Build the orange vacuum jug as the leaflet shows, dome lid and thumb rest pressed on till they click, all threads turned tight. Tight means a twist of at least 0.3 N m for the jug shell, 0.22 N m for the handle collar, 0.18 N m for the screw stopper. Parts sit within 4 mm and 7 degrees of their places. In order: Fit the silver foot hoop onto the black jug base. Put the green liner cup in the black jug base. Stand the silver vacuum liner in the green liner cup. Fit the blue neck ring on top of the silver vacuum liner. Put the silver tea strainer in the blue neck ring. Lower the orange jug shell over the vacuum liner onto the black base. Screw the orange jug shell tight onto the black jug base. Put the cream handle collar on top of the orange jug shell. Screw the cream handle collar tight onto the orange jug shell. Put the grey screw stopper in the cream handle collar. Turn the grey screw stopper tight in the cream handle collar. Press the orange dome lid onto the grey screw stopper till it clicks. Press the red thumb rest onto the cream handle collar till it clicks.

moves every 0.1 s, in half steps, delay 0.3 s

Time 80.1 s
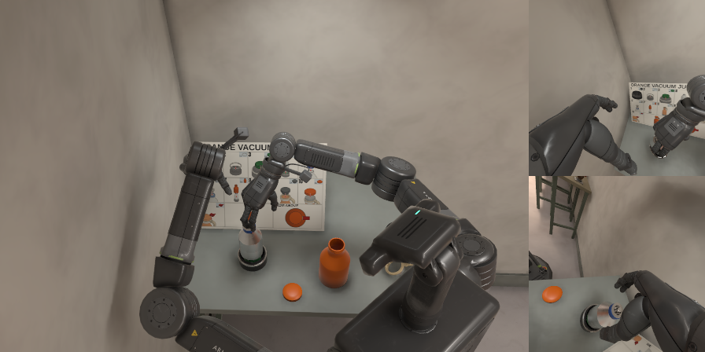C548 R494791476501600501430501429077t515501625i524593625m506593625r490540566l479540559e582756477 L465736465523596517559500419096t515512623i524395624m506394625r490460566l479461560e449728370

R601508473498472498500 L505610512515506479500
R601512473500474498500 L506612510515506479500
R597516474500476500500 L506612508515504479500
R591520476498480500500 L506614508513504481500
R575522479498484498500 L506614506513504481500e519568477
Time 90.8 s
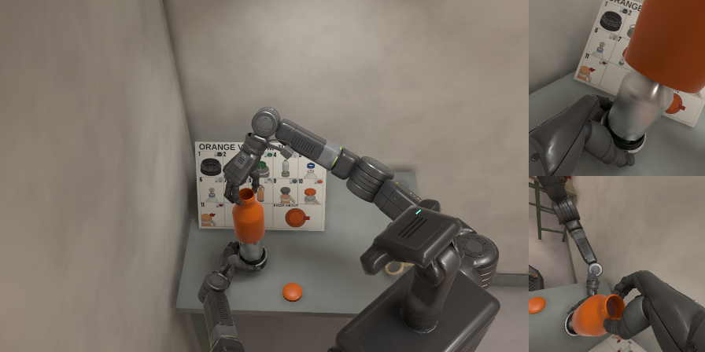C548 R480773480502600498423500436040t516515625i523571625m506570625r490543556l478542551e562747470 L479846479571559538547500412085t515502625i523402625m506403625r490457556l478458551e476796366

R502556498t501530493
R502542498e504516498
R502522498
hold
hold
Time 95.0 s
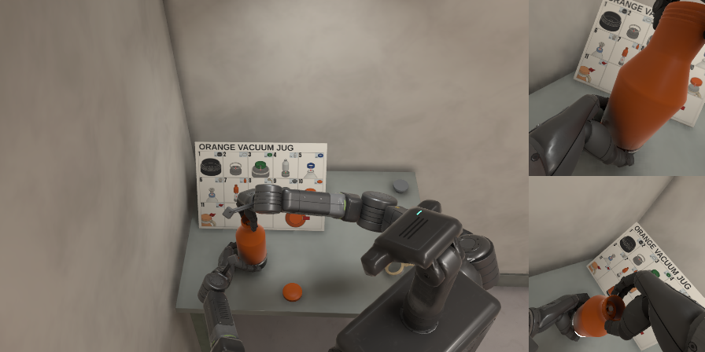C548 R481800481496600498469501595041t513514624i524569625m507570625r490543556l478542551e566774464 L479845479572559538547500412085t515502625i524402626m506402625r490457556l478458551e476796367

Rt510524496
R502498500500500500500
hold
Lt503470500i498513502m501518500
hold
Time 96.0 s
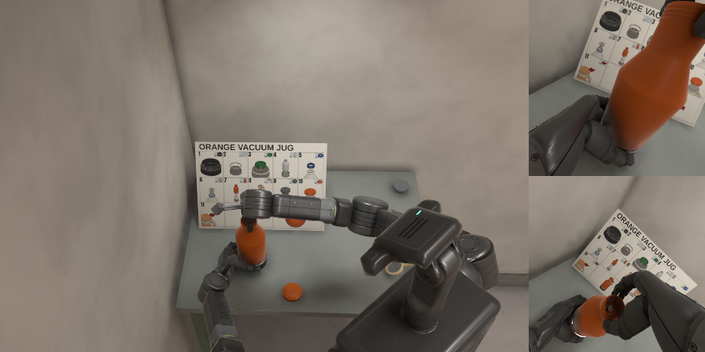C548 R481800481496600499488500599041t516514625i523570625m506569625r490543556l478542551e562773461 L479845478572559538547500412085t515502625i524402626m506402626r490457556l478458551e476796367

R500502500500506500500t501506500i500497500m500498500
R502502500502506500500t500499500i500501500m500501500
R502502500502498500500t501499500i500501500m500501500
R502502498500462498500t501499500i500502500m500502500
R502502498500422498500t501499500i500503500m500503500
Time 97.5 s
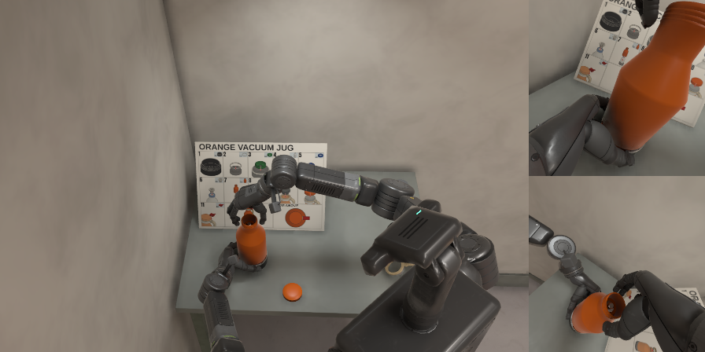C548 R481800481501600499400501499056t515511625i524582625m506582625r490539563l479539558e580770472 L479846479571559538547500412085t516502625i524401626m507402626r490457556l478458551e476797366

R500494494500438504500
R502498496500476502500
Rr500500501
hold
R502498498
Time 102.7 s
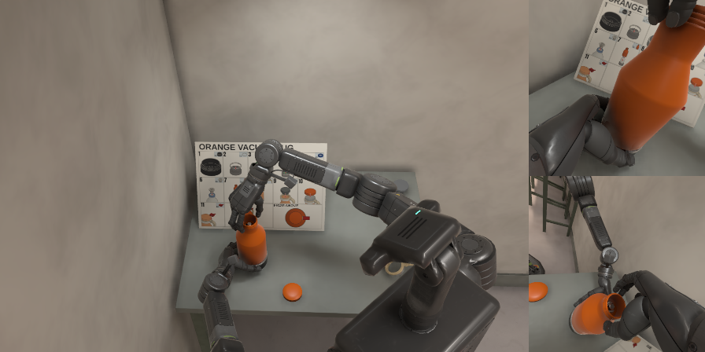C548 R481800480500600500428500431055t515512624i523582625m507582625r490540566l478539559e566762469 L479845479571559538547500412085t516502625i524402626m506403626r490457556l478458551e476797366

hold
R500500500
hold
hold
hold
R502496498500502500500t500505500i500496500m500496500
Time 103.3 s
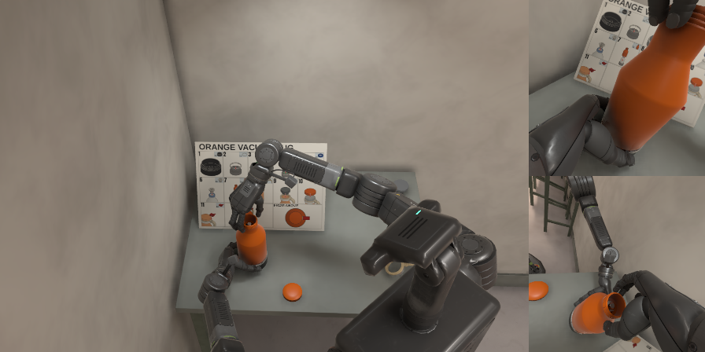C548 R481800480500600500428500431055t515512624i523582625m507582625r490540566l478539559e566762469 L479845479571559538547500412085t516502625i524402626m506403626r490457556l478458551e476797366

Ri500495500m500495500
R502498498500504500500t500505500i500495500m500495500
Rt500504500i500495500m500495500
R502498498500504500500t500504500i501500500m500495500
R502498498500510500500t500499500i500501500m499500500 Lt501469499
R502500498500542500500t501506499i500497499m500498499r500500499
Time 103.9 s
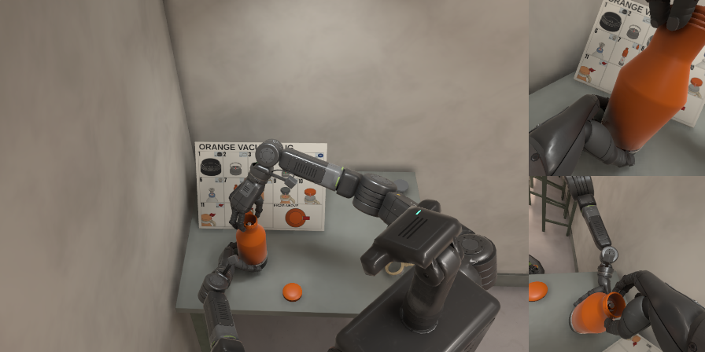C548 R481800480500600500426500432046t515517624i524578625m507577625r490540566l478539559e566762469 L479845479571559538547500412085t516502625i524402626m506403626r490457556l478458551e476797366

R502500500502578500500t502514498i499492499m500494498r500500497l501500498
R504498498502594500500t502520496i499489498m500490497
R504496496500598500500r500500497l501501497e551514514
R502498496498598500500t506519496i498488498m499489497r500500497
R500498496500598502500l501500498
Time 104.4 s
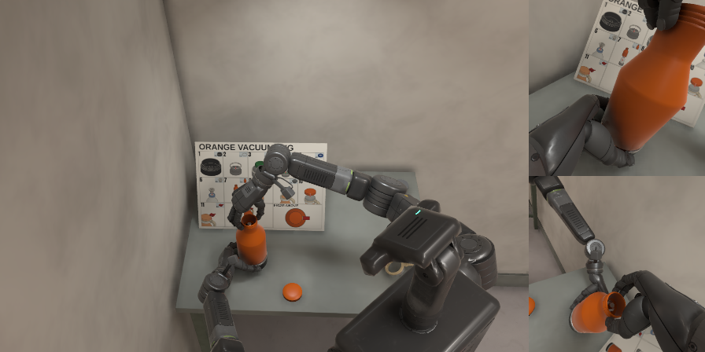C548 R481800481500600501406501466042t513519624i524576625m507576625r490540564l479539558e574766471 L479845479571559538547500412085t515502625i524402626m506403626r490457556l478458551e476797366

R500496498500600500500t507519496r500500497l500500498
R500496498500600500500t507519496l500500498
R498498498500602500500
R498496498500604500500m500490498r500501497l500501498
R500496498500604500500
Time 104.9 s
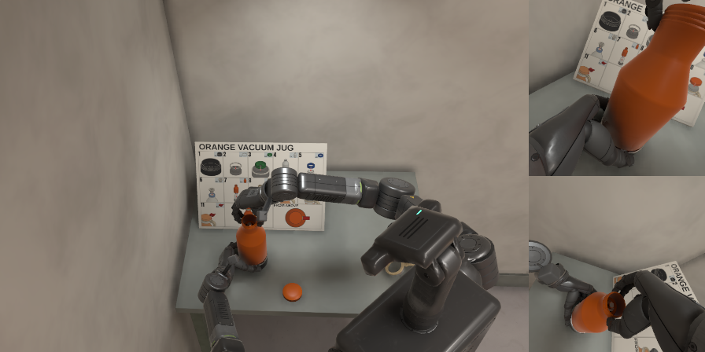C548 R482800480501600500414501551040t512520624i524576625m506575625r490540560l479540555e581770472 L479845479572559538547500412085t515502624i524402626m506403626r490457556l478458551e476797366

R500496498502602500500
R500496498502572498500t507520496r499501498l500501498
hold
hold
R504498500500502500500t508520495r500502499
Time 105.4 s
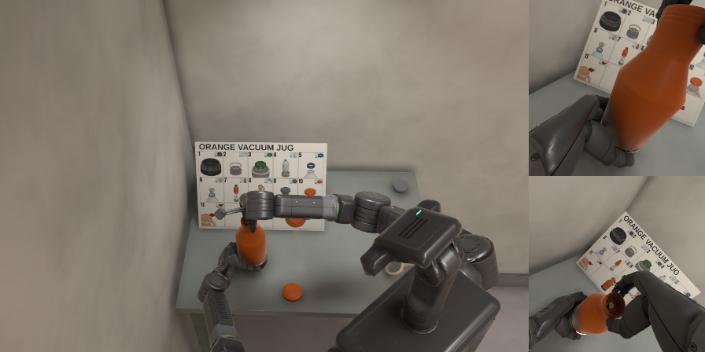C548 R481800480499600500485500599040t512519624i524575625m506574625r490541557l479541553e564772463 L479845479572559538547500412085t515502624i524402626m506403626r490457556l478458551e476797367

hold
Rt509521495r500501500
Rt508518497i498491499m499492498 Lt503469500
Rt503507499i499496499m500497499
R502496500500504500500t498500500i500500499m500501500
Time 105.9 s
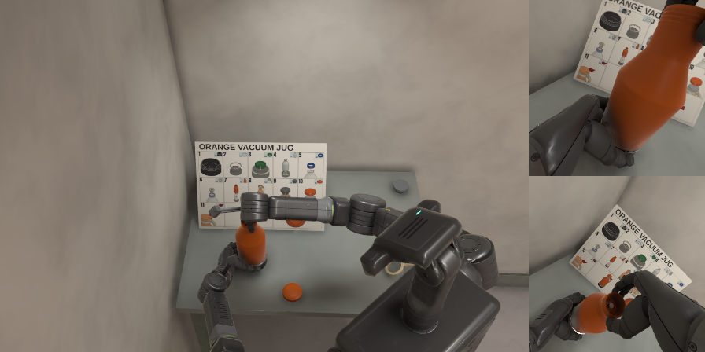C548 R482800480500600500492500600040t513519624i524575625m506574625r490543555l478542551e561771461 L479845478572559538547500412085t515502624i524403626m506403626r490457556l478458551e476796366

R502496500500506500500t498499500i500501500
R500496498500502500500t499499500i500502500m500502500
R500498498500468500500t500498500i500502500m500502500e525498519
R502498498500426500500t501496500i500504500m500505500
R504498500500402500500t502495500i500505500m500507500r500500503l500500503
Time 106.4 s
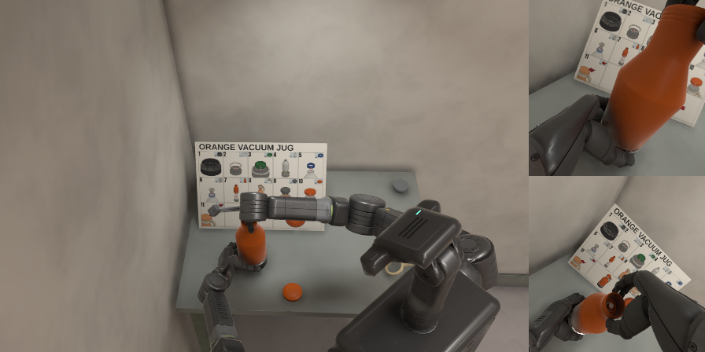C548 R482800480500600500494500600044t512517624i524577625m506575625r490543556l478542551e560771461 L479845479571559538547500412084t516502625i524403626m506403626r490457556l478458551e476797366

R504498500500396500500i500503500m500505500r500499504l501498505
R504498498498396502500t502498500m500502500r500498507l501497505e568490535
R502498498498396502500i499500500r500499504l501498504
R502498498500396502500r500500503l500500503
R500498498500398502500r500500502l500500502 Li497511501m501517499
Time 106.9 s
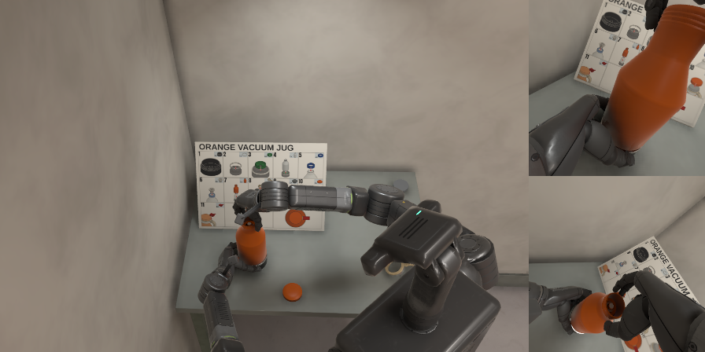C548 R482800480501600500430500571055t514512624i524582625m506582625r490542559l478541554e573771469 L479845478571559539547500412084t516502625i524403626m506403626r490457556l478458551e476797366

R500496500498402502500r500500502l500500502e494476508
R500496500498402502500r500500502
R500498498500404502500r500500502
R500498498500398500500r500499501
R500496496500418502500r500499501
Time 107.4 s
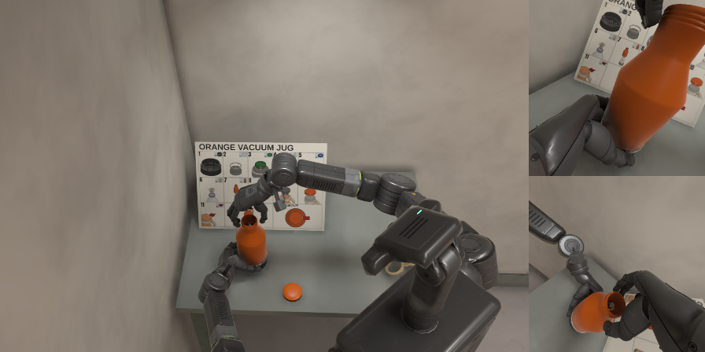C548 R482800481501600500401501488055t515512624i523582625m506582625r490541564l478539559e581767474 L479846479571559538547500412085t516502625i523402626m506403626r490457556l478458551e476797366

R500496494500456502500
hold
hold
hold
hold
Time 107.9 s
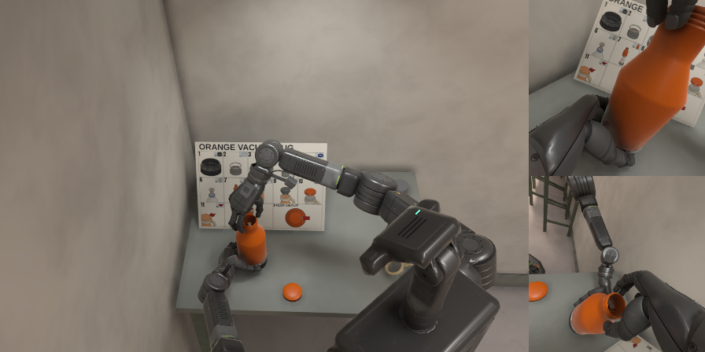C548 R481800480500600500428500431055t515512624i523582625m506582625r490540566l478539559e567761470 L479846479571559538547500412085t516502625i523402626m506403626r490457556l478458551e476797366

R500498500500502500500t500503500i500497500m500497500
R500498500500504500500t500505500i500495500m500495500 Lt501469500i500513502
Rt500505500m500495500
R502498498500504500500t500505500i500496500m500495500
Rt500504500i500496500m500495500
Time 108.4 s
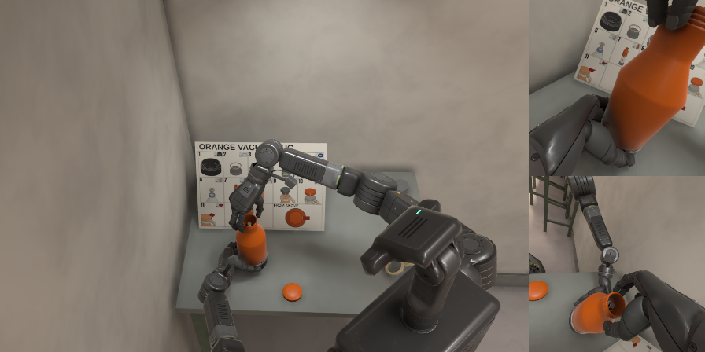C548 R481800480500600500427500431053t515513624i523580625m506581625r490540566l478539559e567760470 L479846479571559538547500412085t516502625i523402626m506403626r490457556l478458551e476797366

R504498498500510500500t500504500i500501500m500495500
R502498498500544500500i500499500m500498499
R502498498502578500500t501511498i500496499m500495498r500500498l501500498
R504500496500596500500t503518496i499491499m500492497r500500497
R504498496500596500500t504519496i499491499m500491497l501500497e546528506
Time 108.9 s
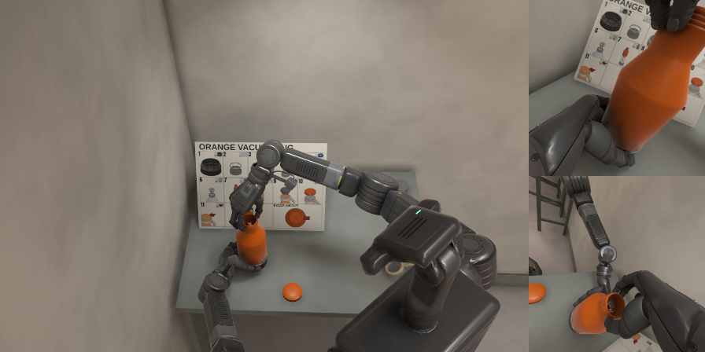C548 R481800480500600500422500437044t514517624i524577625m506575626r490540566l478539559e568761470 L479846479571559538547500412085t516502625i524402626m507403626r490457556l478458551e476797366

R500498496500596500500t505519497i499489499m500489498r500500497
R498498496500598500500t505519496r500500497l500500498
R498498496500600500500l500500498
R498498496500602500500t505520496m499490497r500500497l500500498
R498498498500602500500
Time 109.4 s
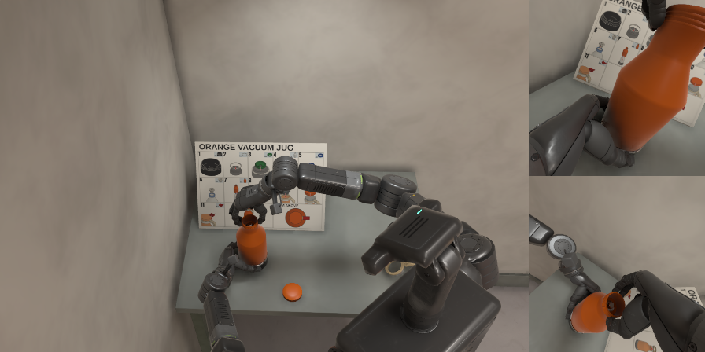C548 R482800480500600500401500517041t513519624i524576625m507574625r490540562l479540556e581768473 L479846479571559538547500412085t515503625i524402626m507403626r490457556l478458551e476797366

R500498498500604500500t506520496i498490498r500501497l500501498e433500471
R500498498500604498500
R500498498500600498500
R500498496502570498500r499501498l500501498
R502498498502532498500
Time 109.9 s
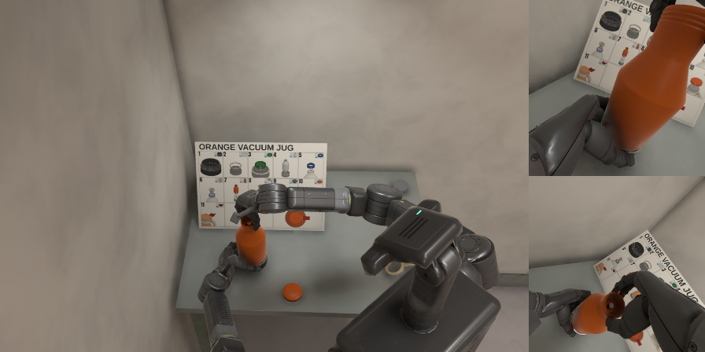C548 R482800480499600499453500589040t513519624i524575625m506574625r490541558l479540553e572771468 L479845479572559538547500412085t515502625i524402626m507403626r490457556l478458551e476796367

hold
Rt506520496r500502499
R502498498
hold
hold
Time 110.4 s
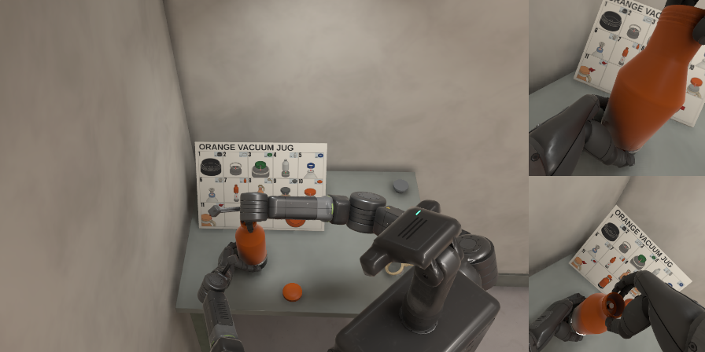C548 R481800480500600500492500600041t514519624i524575625m506573625r490542556l478541551e561770462 L479845479572559538547500412085t516502625i524402626m506403626r490457556l478458551e476796367

R502498498500502500500t505518497i498492499m500493498
R502498500500504500500t502507499i499497499m500497499
R502498500500504500500t500499500i500501500m500501500
R500498498500498500500t500499500m500501500
R500498498500462500500t501499500i500502500m500502500e533496524
R502498500500420500500t501499500i500502500m500502500
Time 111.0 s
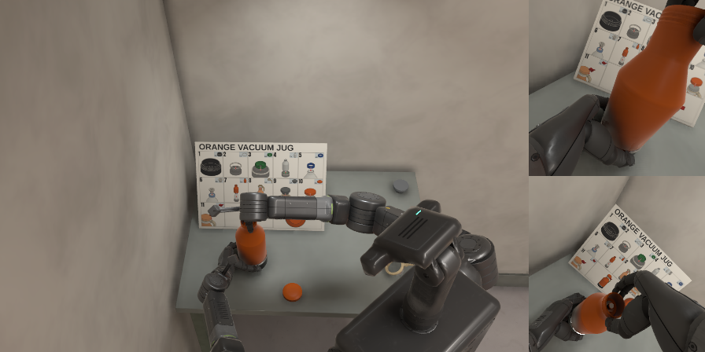C548 R481800480500600500493500600042t514518624i524576625m506574625r490543556l478541551e560770462 L479845479572559538547500412085t516502625i524402626m506403626r490457556l478458551e476796367

R504498500500400500500t501496500i500505500m500505500
R504500498500396500500t500495500m500506500r500499502l501498503
R504498498500396502500t500495500r500498506l501498505
R502496498498394502500t501498500r500498504l500499504
R502496500498396502500t501500500r500498506l500499502
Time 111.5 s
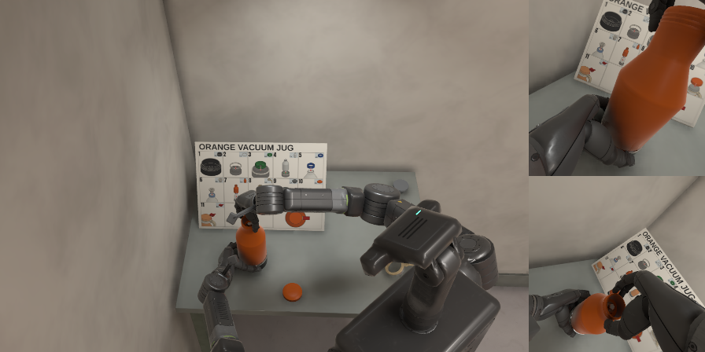C548 R481800480501600500449500586048t514515624i524579625m506577625r490543556l478541551e571770468 L479846478571559538547500412085t516502625i524402626m506403626r490457556l478458551e476797366

R500496498500400502500r500499505l500500502e513474515
R500496498500402502500t500501500
R500496500500404502500
R500498498498402502500r500500502l501500502
R500496498498400502500r500500501
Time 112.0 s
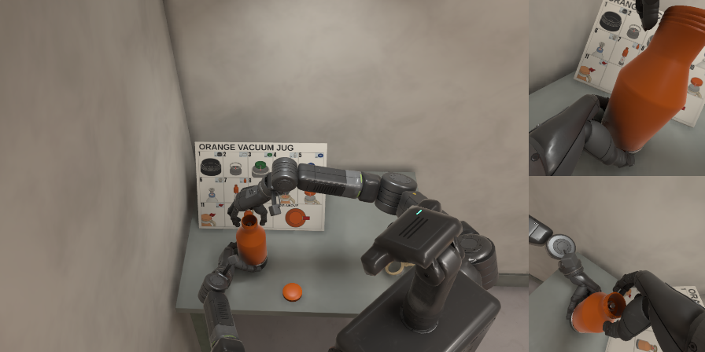C548 R482801480501600500400501510056t515511624i524581625m506582625r490540563l478539556e582767474 L479846479571559538547500412085t516502625i524402626m506403626r490457556l478458551e476797366

R500496496500426502500
Rl500500502
R504498498502492500500
Rl500500501
hold
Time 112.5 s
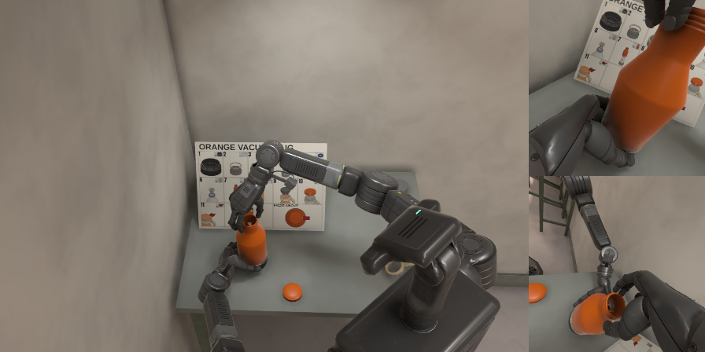C548 R481800480500600499425499433055t515512624i524582625m506582625r490540566l479539558e568761470 L479846479571559538547500412085t516502625i524402626m507403626r490457556l478458551e476797366

Rt500501500i500499500m500499500
R500498498500502500500t500505500i500495500m500495500
hold
R502498498500504500500t500505500i500495500m500495500
Rt500504500i500495500m500495500
R502498498500504500500t500504500i499500500m500495500
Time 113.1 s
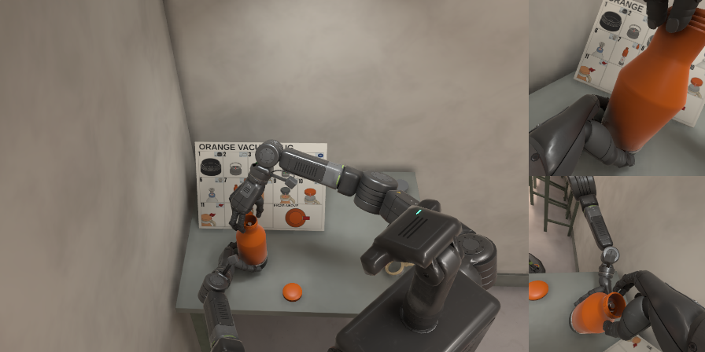C548 R481800480500600500428500431053t515513624i524580625m506581625r490540566l479539560e567760470 L479846479571559538547500412085t516502625i524402626m507403626r490457556l478458551e476797366

R502498498500504500500t500501500i500499500m500499500
R502498500500532500500t501508499i499496500m500497499r500500499l500500499
R502498500500570498500t501516497i499491499m500493498r500500497l501500497
R504498498500594500500t502520496i499490498m500491497 Lt502468499m499516499
R502498496500598500500i499490498m500491497r500500497e554528510
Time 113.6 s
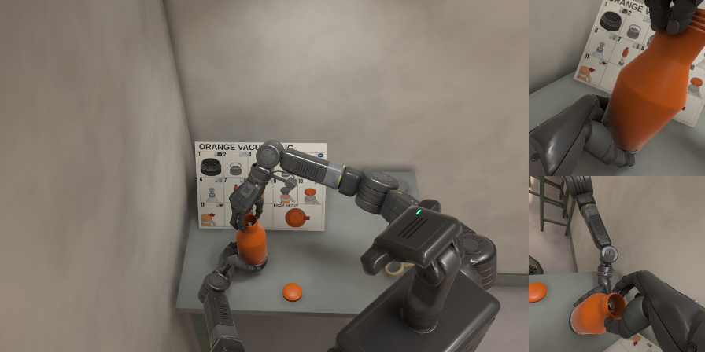C548 R481800480500600500426500433044t515517624i524577625m506576626r490540566l479539560e568761470 L479846479571559538547500412085t516502625i524402626m507403626r490457556l478458551e476797366

R502498496500598500500t505520496i499488498m500489497r500500497l501500497
R500498498500598500500
R498498498500600500500t506520496r500500497
R498498498500602500500t506520496r500500497l500500498
R500498498500604500500
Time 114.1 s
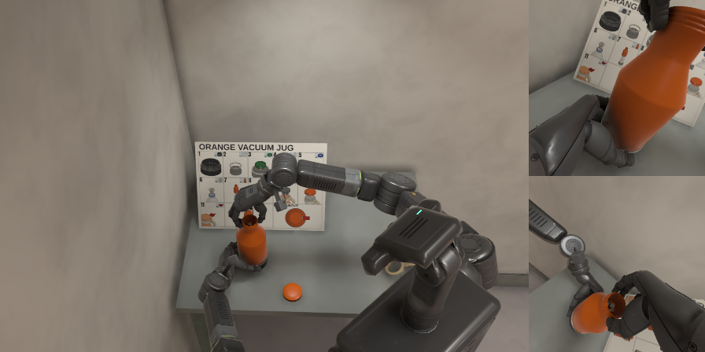C548 R482801480501600500400501503041t512519624i524575625m506575625r490540562l479539556e581767474 L480845479571559538547500412085t515502625i524402626m506403626r490457556l478458551e476797366

R500498498500604500500
R500498498502604498500t507521496r500501498l500501498e426496465
R500498500502604498500
R500498500502584498500
R502498498500544498500t509521496i497489498r499501499l500501499
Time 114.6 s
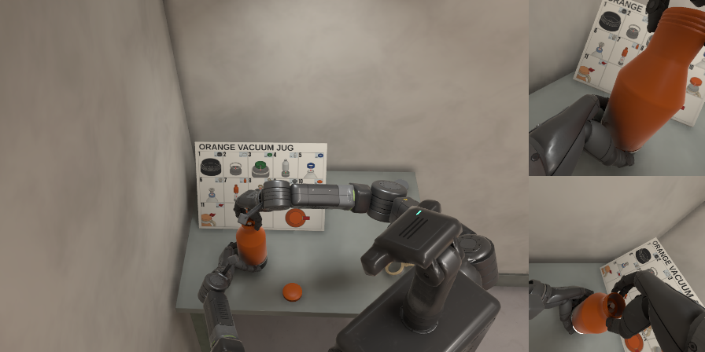C548 R482801480499600499441500580041t512519624i525574625m507574625r490540559l479539553e574770469 L479845479572559538547500412084t515502625i525402626m506402625r490457556l478458551e476797366

hold
R504498500500502500500 Lt504469500m500518500
Rt509521496r500502499l500501500
hold
Rt503511498i499494499m500495499r500501500
